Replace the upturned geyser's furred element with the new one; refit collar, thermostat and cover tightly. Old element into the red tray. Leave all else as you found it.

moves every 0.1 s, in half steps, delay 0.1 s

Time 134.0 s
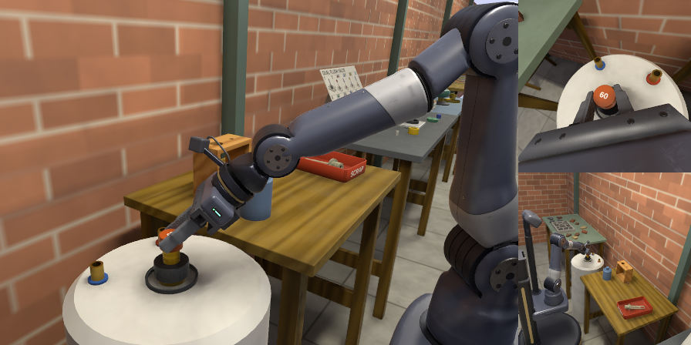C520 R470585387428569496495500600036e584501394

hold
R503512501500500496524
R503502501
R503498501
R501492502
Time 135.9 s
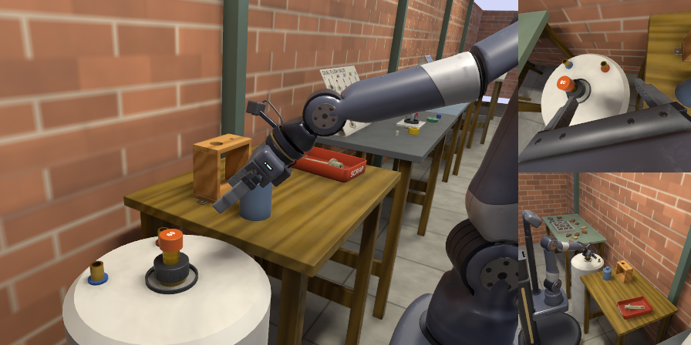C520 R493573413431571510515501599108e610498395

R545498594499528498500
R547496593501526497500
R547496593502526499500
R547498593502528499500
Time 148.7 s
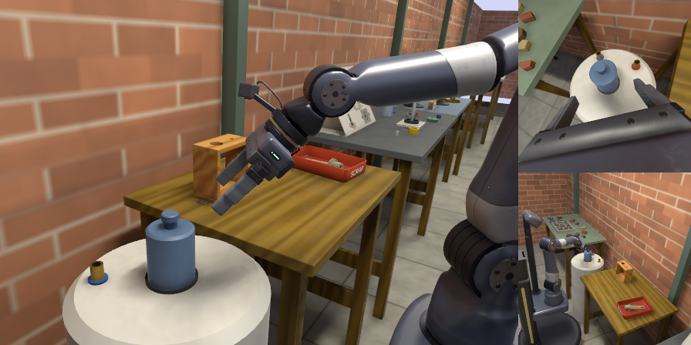C520 R491564389432573496494500600105e612498395

hold
hold
hold
hold
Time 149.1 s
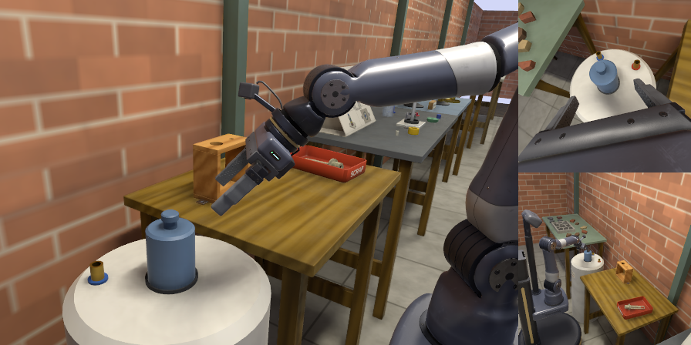C520 R491564389432573496494500600105e612498395

done
